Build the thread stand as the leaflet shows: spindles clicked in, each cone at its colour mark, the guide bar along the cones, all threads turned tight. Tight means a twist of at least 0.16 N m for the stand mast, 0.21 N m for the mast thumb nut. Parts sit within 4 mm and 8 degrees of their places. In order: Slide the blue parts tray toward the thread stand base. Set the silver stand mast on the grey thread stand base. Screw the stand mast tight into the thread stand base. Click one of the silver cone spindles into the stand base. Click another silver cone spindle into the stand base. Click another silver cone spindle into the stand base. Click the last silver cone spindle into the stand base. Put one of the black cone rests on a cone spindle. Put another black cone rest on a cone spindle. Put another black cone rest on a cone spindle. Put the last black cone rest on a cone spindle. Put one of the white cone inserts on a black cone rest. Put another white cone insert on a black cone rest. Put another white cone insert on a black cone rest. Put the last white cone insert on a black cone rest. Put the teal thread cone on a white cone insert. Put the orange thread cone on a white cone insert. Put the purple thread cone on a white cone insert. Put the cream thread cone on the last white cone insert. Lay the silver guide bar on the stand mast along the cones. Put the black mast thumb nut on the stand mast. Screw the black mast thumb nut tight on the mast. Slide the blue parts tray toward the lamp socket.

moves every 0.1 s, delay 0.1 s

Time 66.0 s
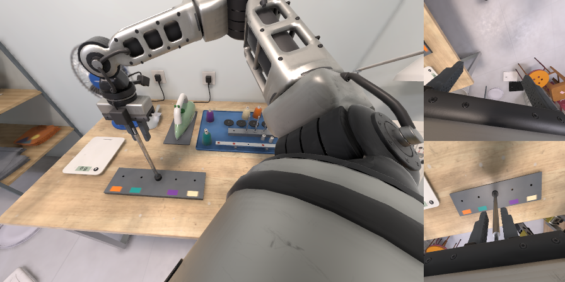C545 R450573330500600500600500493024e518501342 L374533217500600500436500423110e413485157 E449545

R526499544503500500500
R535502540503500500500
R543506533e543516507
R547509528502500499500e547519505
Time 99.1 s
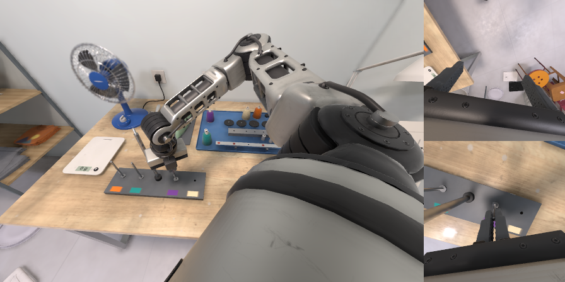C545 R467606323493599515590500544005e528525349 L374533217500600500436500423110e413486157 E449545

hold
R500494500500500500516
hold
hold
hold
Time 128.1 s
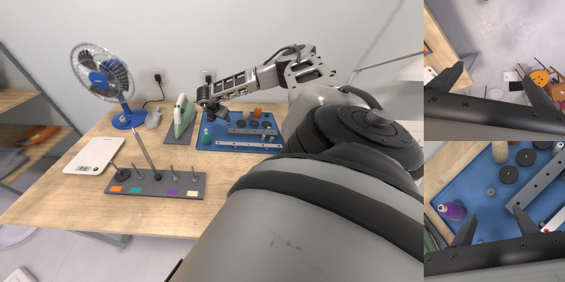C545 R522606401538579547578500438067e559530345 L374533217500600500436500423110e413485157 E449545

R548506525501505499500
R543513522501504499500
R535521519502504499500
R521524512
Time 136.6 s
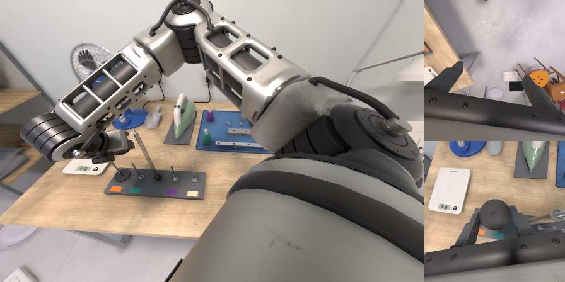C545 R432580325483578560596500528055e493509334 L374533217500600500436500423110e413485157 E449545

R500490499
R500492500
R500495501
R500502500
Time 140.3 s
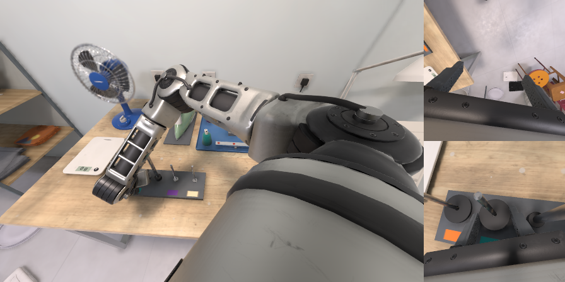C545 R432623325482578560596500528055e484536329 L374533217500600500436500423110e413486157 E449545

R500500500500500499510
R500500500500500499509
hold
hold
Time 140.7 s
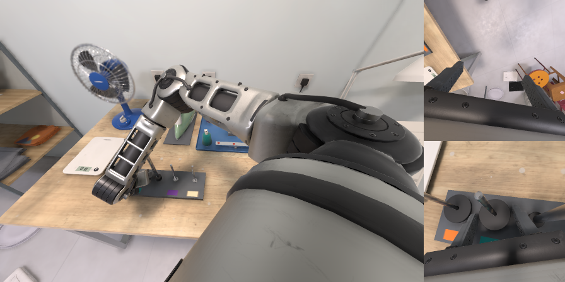C545 R432623325483578561596500528064e484536329 L374533217500600500436500423110e413486157 E449545

R500500500
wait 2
R500487496
R500473492499499500500
R499462485
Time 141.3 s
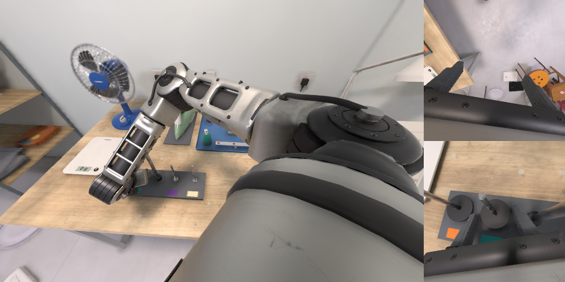C545 R432619324483578560596500528064e484535329 L374533217500600500436500423110e413486157 E449545

R498455479499499500500e499472499
R498451476499498499500e498469496
R498451476498498499500e499471495
R498452476498498499500e500472494
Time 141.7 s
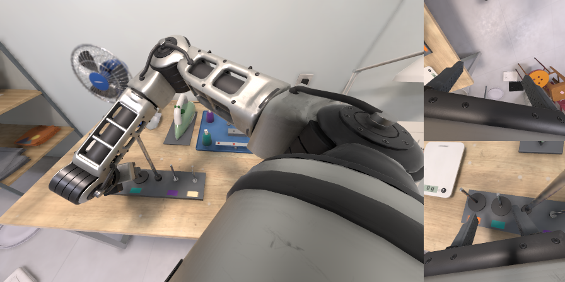C545 R431599315481579558595500530064e484522330 L374533217500600500436500423110e413485157 E449545

R498451476499498499500
R498451476499498499500
R499451477498498499500
R504452482498498499500
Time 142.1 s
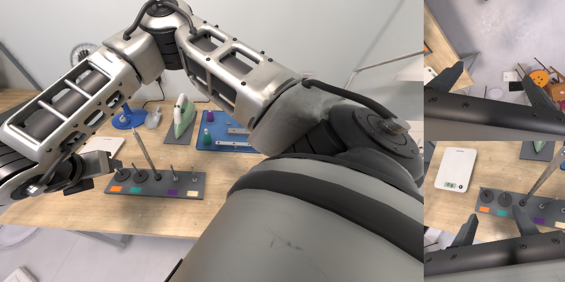C545 R430576304480581556594500534064e484510326 L374533217500600500436500423110e413485157 E449545

R512456490498498499500
R523467506498497499500
R533480521498497499500
R539492531498498500500e547494529
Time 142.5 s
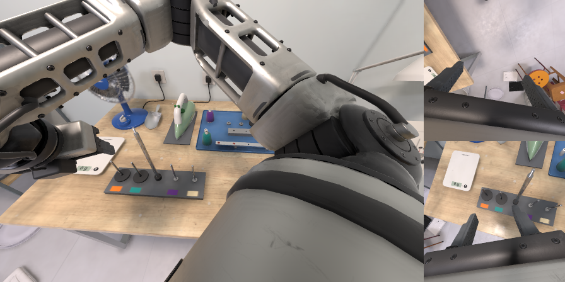C545 R438560303479583552593500538064e491501328 L374533217500600500436500423110e413485157 E449545

R541499534499498500500
R541502536499498499500
R541503537498498498500
R541503537498498498500
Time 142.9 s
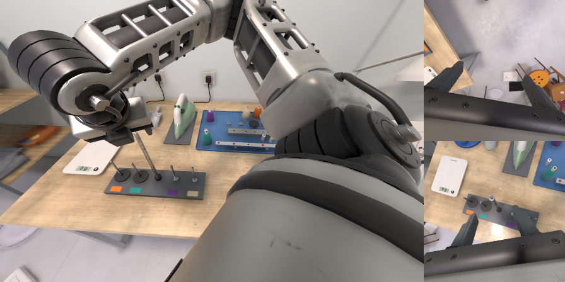C545 R456559318478584549591500541064e514501341 L374533217500600500436500423110e413486157 E449545

R541502536499498499500
R540502536499498499500
R540502536499498499500
R541502536499498499500
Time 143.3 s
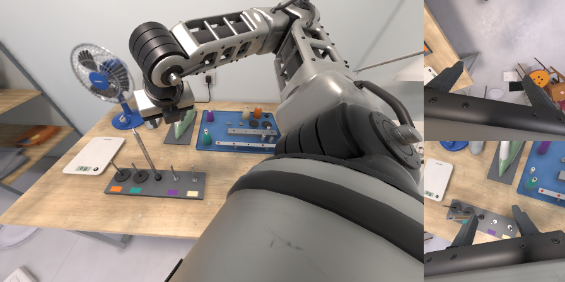C545 R474560334477586546590500544064e544510346 L374533217500600500436500423110e413486157 E449545

R541502536498498499500
R541502537498498499500
R541502537499498499500
R541502536499498498500
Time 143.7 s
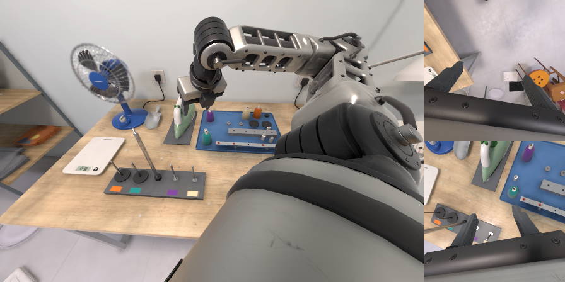C545 R492561350476587543588501548064e572524339 L374533217500600500436500423110e413486157 E449545

R541502536499498498503e534528472
R541502536499498499500e526528474
R541502536499498499500
R541503536499497498500
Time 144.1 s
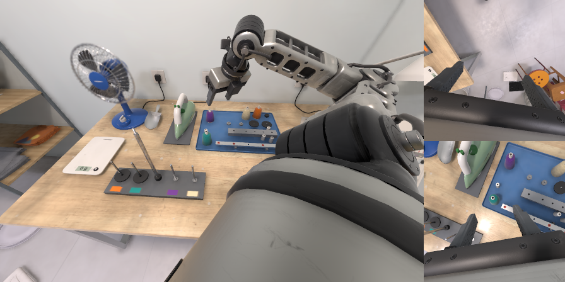C545 R512562368476588540586501551067e590539324 L374533217500600500436500423110e413486157 E449545

R541502536499497498500
R541502537499498499500
R540502537499498499500e504506494
R540502536499498499500e500504499
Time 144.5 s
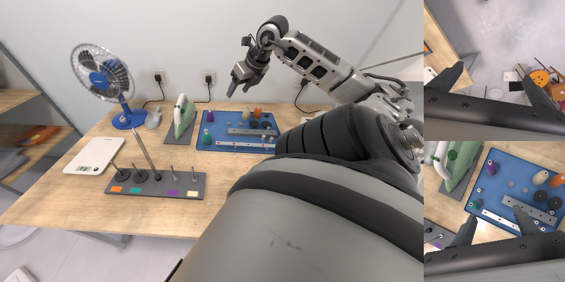C545 R529563382476590537584501554067e593541320 L374533217500600500436500423110e413486157 E449545

R541501536499498499500e499501501
R541501536499498498500e497498504
R540503536499498498500
R539508536499498498500
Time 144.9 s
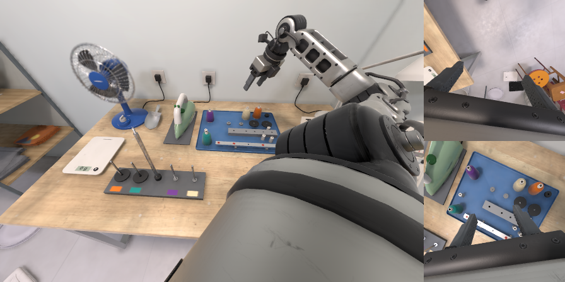C545 R547564397476591534582501557067e593542320 L374533217500600500436500423110e413485157 E449545

R537515534500498498500
R529529527500497499500
R520543519499498499500e496499504
R510551510500499498500e498505502
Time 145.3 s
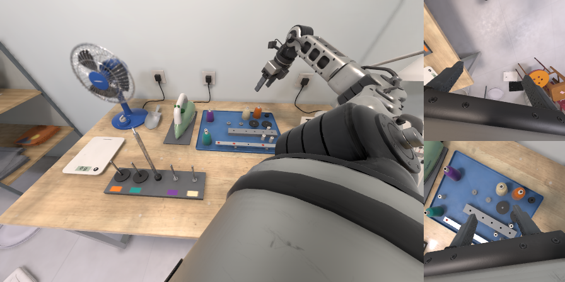C545 R562574410476592531580501560067e590538324 L374533217500600500436500423110e413485157 E449545

R503553504500499499500
R500555500500499499500
R498555500500499499500
R497554500500499500500
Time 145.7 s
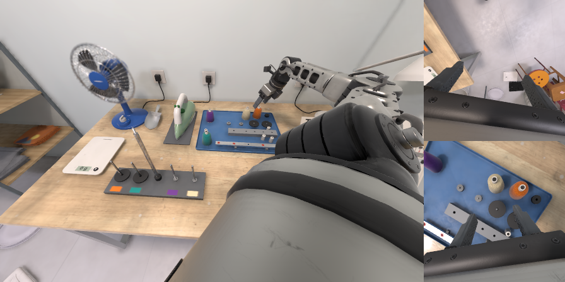C545 R564598412477593530579500561067e590539324 L374533217500600500436500423110e413486157 E449545

R498549500500499500500e488489513
R500529499e491490510
R500510499
hold
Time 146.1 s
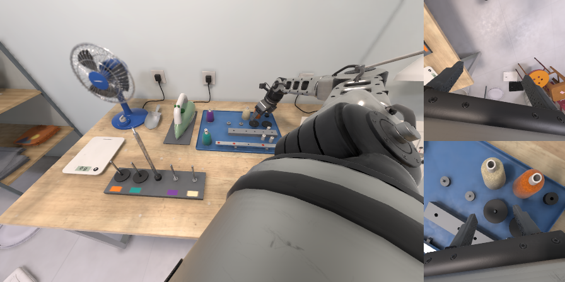C545 R564614412477593530579500562067e586536329 L374533217500600500436500423110e413485157 E449545

R499500500
hold
hold
R499510500
R499519500
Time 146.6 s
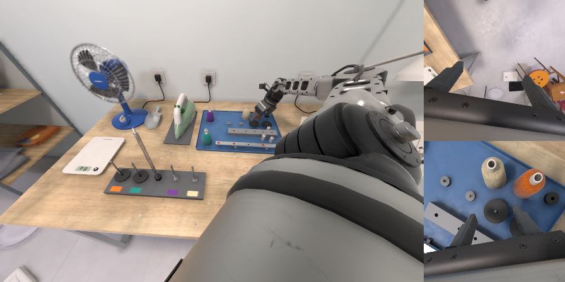C545 R563614412476592530579500562067e586536329 L374533217500600500436500423110e413485157 E449545

R500514500
R501505500
hold
hold
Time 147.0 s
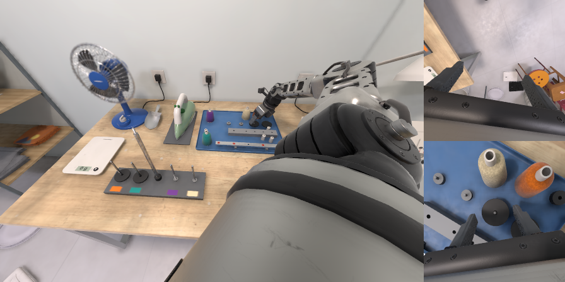C545 R563619412477593530579500562067e582534332 L374533217500600500436500423110e413485157 E449545

R500505500499499500500
R500511501
R500514501
R500513500
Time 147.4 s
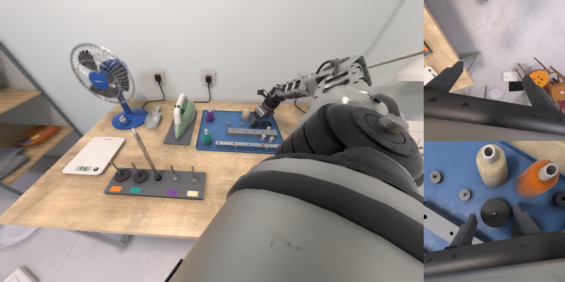C545 R563623412476593529578501563067e578532336 L374533217500600500436500423110e413485157 E449545

R500507500
R500502501
hold
R500500500500500500460
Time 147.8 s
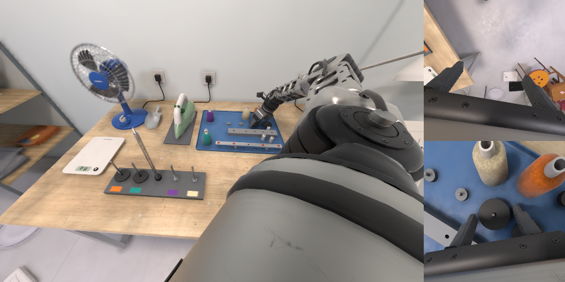C545 R563625412476593529578500563067e576533337 L374533217500600500436500423110e413485157 E449545

R500500500500500500460
R500500500500500500460
R500500500500500500490
R500500500500500500490
R500500500500500500490
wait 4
R497490497
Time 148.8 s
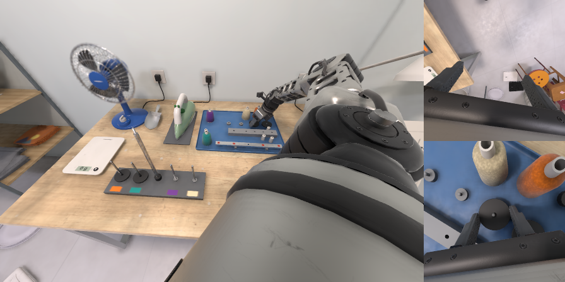C545 R563625412476593529578500563055e576533337 L374533217500600500436500423110e413485157 E449545

R493480493500501500500
R484480485e530503477
R476482477500502500500e525498479
R469482471500502499500e521495481
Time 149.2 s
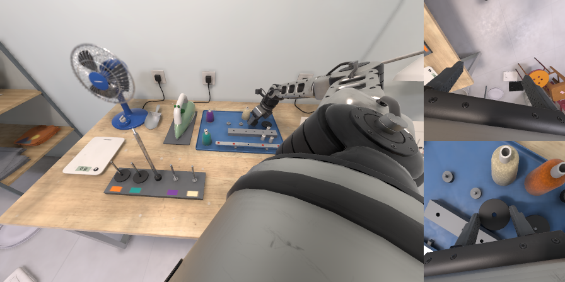C545 R558619407477593529579500561055e584534330 L374533217500600500436500423110e413486157 E449545

R463481468500502500500
R460482468500503500500
R459484468500503500500
R457485469500503500500
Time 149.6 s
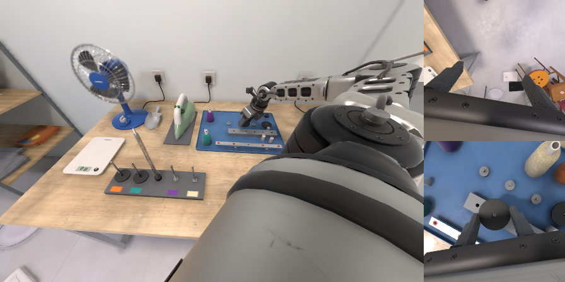C545 R542610394479593531581499558055e592532323 L374533217500600500436500423110e413486157 E449545

R456485470499503501500
R455486471499503501500
R455487471499503500500e489503512
R455487471500504500500
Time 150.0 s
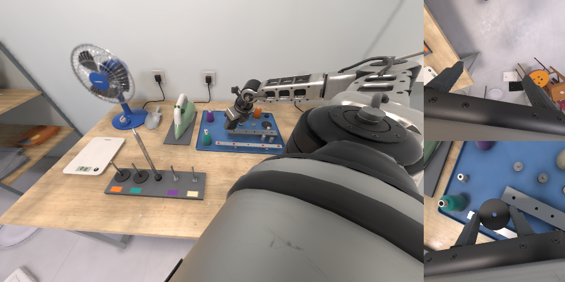C545 R522604380480593532584500555055e591531324 L374533217500600500436500423110e413486157 E449545

R455486472500504500500
R456486471499503500500
R456487471499503500500
R457489468500503500500
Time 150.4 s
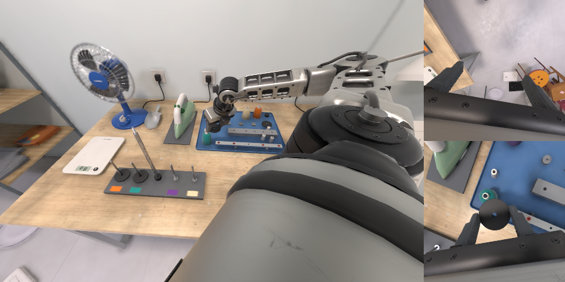C545 R502597368482593532587500550055e583531332 L374533217500600500436500423110e413485157 E449545

R459492466500503500500
R462495462e461497522
R465497459500502501500e458496520
R468501456e455497517
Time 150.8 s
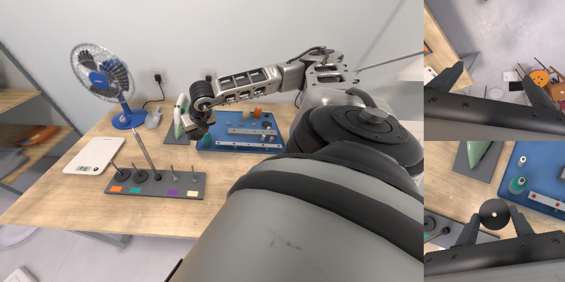C545 R485594352483593533588499547055e567530342 L374533217500600500436500423110e413486157 E449545

R471504454499501500500
R473504454499501500500
R475504456500502500500
R480504465
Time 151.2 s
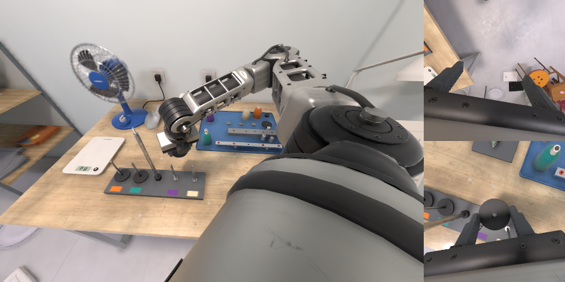C545 R472595332483593534589500545055e545530349 L374533217500600500436500423110e413485157 E449545

R486503475
R492501487e482500499
R498501495e494497500
hold
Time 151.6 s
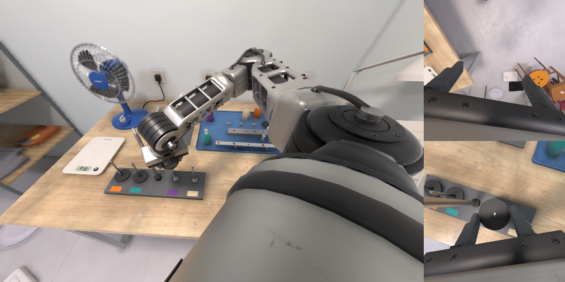C545 R467597323484593534590500544055e530531349 L374533217500600500436500423110e413485157 E449545

R500500500
hold
R499503501
R500506501
R500508500
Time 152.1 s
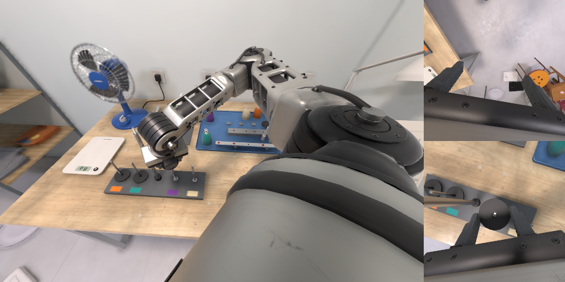C545 R466597323484593534590500544055e530531349 L374533217500600500436500423110e413485157 E449545

R500508500
hold
R500501500
hold
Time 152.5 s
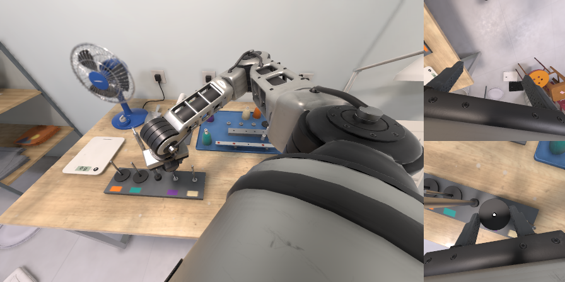C545 R466600323484593534590500544055e530533349 L374533217500600500436500423110e413485157 E449545

R500500500
R500501500
R500509500
R500519500
R500526500
R500529500
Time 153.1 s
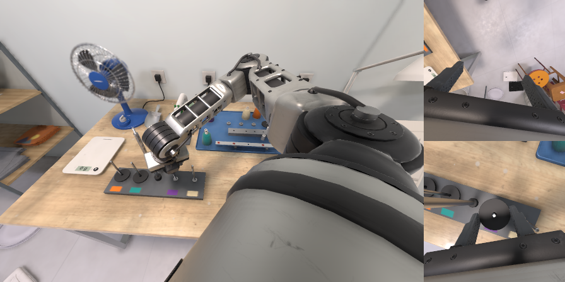C545 R466604323484593534590500544055e529535349 L374533217500600500436500423110e413485157 E449545

R500531500
R500531500e495512498
R500526500
R500519500
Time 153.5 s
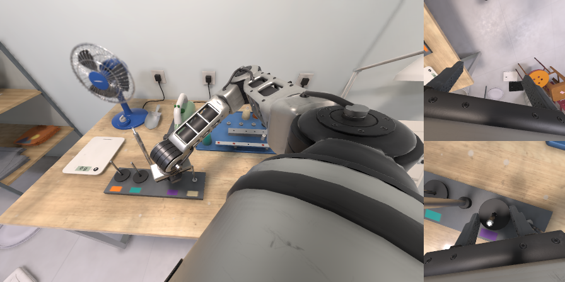C545 R466618323484593534590500544055e527542348 L374533217500600500436500423110e413485157 E449545

R500510500
R500503500
hold
hold
R500500500500500500510
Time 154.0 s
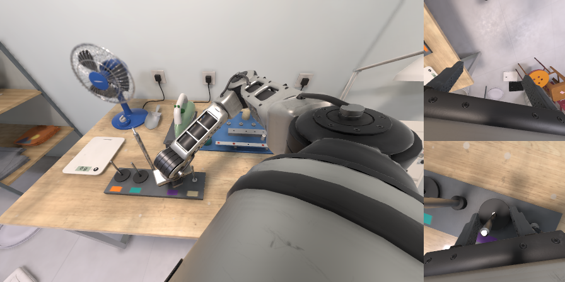C545 R466623323483593534590500544055e526544348 L374533217500600500436500423110e413486157 E449545

R500500500500500500509
hold
hold
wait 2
R501489505500502500500
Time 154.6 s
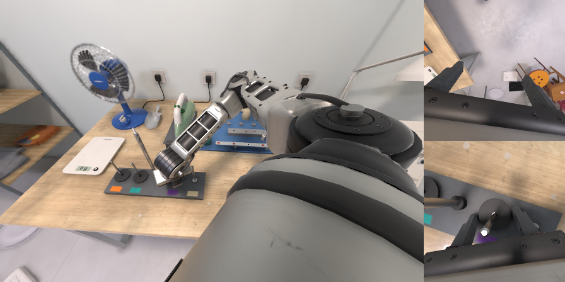C545 R466623323483593534590500544064e526544347 L374533217500600500436500423110e413486157 E449545

R501476511500504500500
R501466519500506500500
R504461527500508500500
R510461533500510500500e526476503
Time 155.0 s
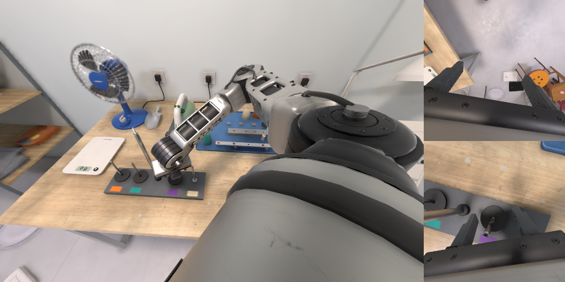C545 R467614328485593535592500539064e530540349 L374533217500600500436500423110e413485157 E449545

R516466536500511500500
R526476536500512500500
R535487535500512499500
R541498532500511499500
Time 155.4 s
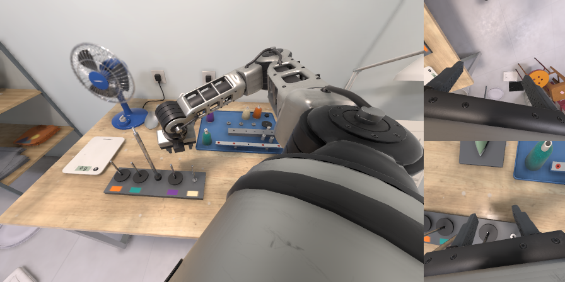C545 R474599343491593536597500523064e545531349 L374533217500600500436500423110e413485157 E449545

R544505530500510500500
R546508529500510500500
R546508528501510500500
R545508528501510500500
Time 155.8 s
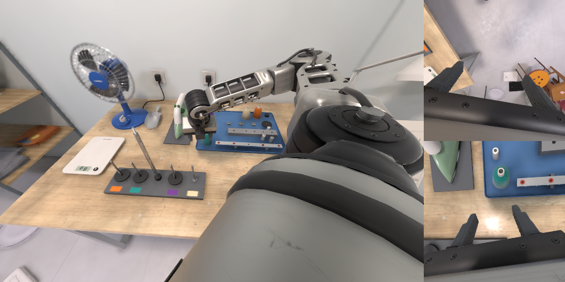C545 R493600356497593537600500507064e565531343 L374533217500600500436500423110e413485157 E449545

R545508529500510500500
R545508529500510500500
R545508528500510499503
R545508528500509499500
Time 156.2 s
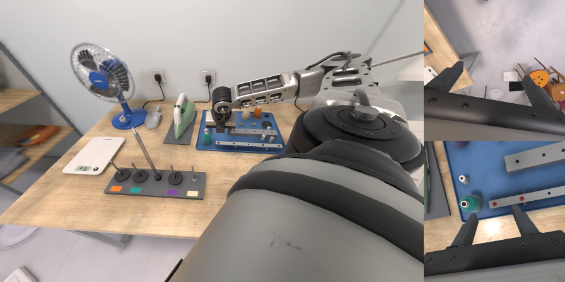C545 R514603369503593537600500492064e580531335 L374533217500600500436500423110e413485157 E449545

R545508528500509500500
R545508528500510500500e516501485 Le500500500
R545508528501510500500
R545508528501510500500
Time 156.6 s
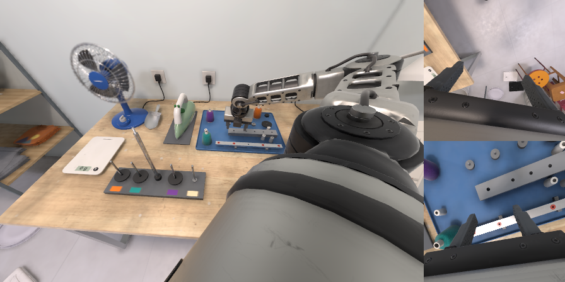C545 R534607381508593536597500478067e588530328 L374533217500600500436500423110e413485157 E449545

R546508527500510499500
R545507528500510500500
R545507528500509500500
R545508528500509500500
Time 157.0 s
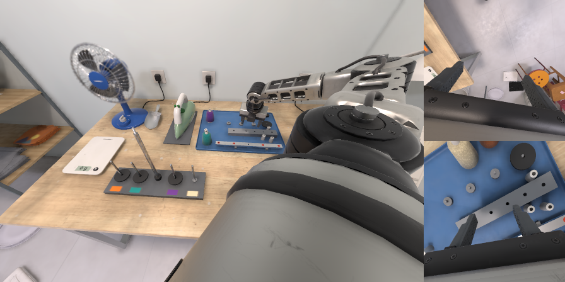C545 R554611393514593534593500463067e590530325 L374533217500600500436500423110e413485157 E449545

R544508528501510500500
R542508526501509499500
R538508523500508499500
R526512516500507500500
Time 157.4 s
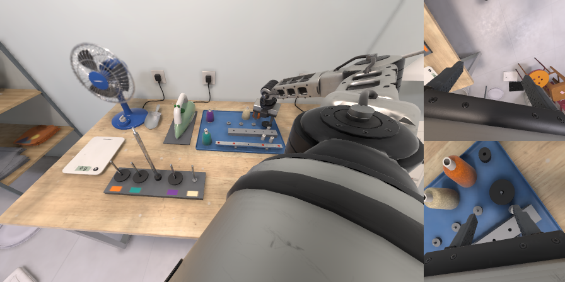C545 R574614405519593532587500450067e587530328 L374533217500600500436500423110e413485157 E449545

R514515508500504500500
R505509503
R501503501501501500500
hold
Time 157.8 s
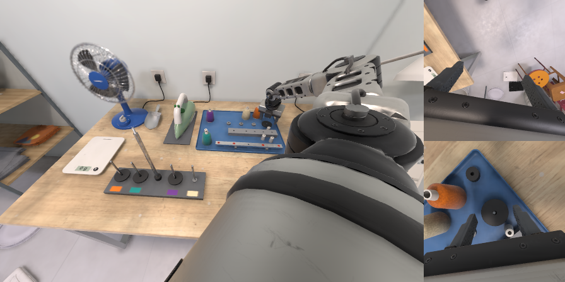C545 R581619410521593531583500444067e583531332 L374533217500600500436500423110e413485157 E449545

hold
R499506500
R499511500
R500513500
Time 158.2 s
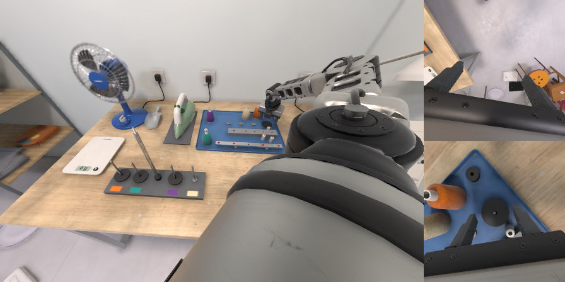C545 R581620410521593531583500444067e582532333 L374533217500600500436500423110e413485157 E449545

R500512500
R500507500
hold
R500500500
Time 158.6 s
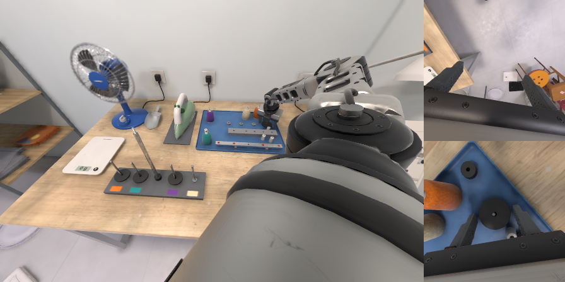C545 R581625410521593531583500444067e579533335 L374533217500600500436500423110e413485157 E449545

R500500500500500500460
R500500500500500499460
R500500500500500499460
R500500500500500500490
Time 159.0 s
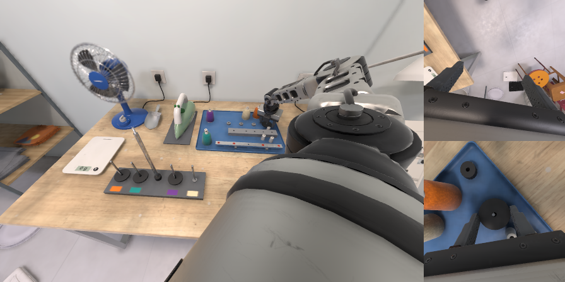C545 R581625410521593531583500444057e579533335 L374533217500600500436500423110e413485157 E449545

R500500500500500501490
R500500500500500500490
hold
hold
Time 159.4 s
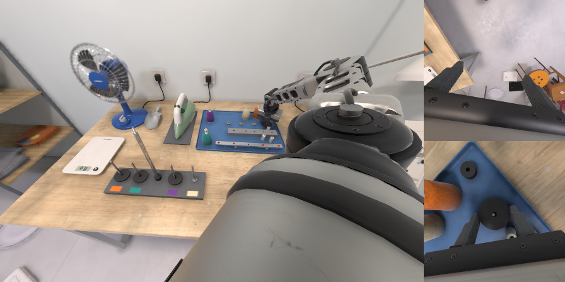C545 R581625410521593531583500444057e579533335 L374533217500600500436500423110e413485157 E449545

hold
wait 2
R497489500
R491479499
R478476497
